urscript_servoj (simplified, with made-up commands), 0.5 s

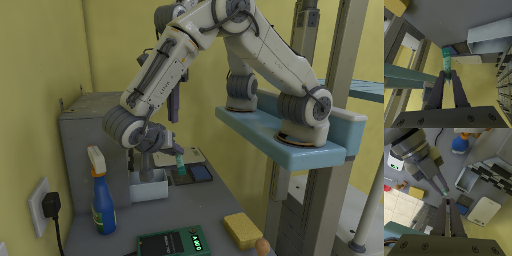R joints -40 22 93 0 66 -162, 616 92 291, 0 0 -100, 37 -93 0, 8. L joints 10 45 97 34 87 -139, 611 107 195, -51 -66 -55, 85 -46 -25, 17. Torso joints 731. Camera 719 700 461, -24 -92 -31, -97 25 1
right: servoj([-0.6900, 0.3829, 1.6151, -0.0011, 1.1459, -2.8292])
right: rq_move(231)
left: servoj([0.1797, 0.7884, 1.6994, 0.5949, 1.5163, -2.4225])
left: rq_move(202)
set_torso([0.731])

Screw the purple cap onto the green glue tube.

right: servoj([-0.7015, 0.4380, 1.6233, -0.0013, 1.0827, -2.9397])
right: rq_move(254)
left: servoj([0.2010, 0.8359, 1.6095, 0.6413, 1.6249, -2.6933])
left: rq_move(204)
